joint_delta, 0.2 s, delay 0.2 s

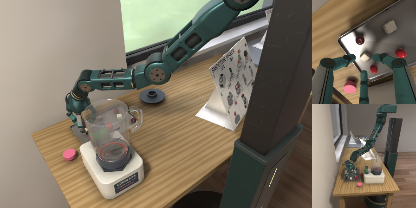R joints -45 36 50 -13 -47 -159, 486 376 55, 0 0 -100, -87 -49 0, 46, tips 0 -31 153, 27 16 152, -27 16 152. Torso joints 825. Base. Camera -329 646 742, 62 -51 -59, -65 -76 -2

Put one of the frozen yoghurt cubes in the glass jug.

R504513415493575513499t500501500i499499500m501500500 B500500500
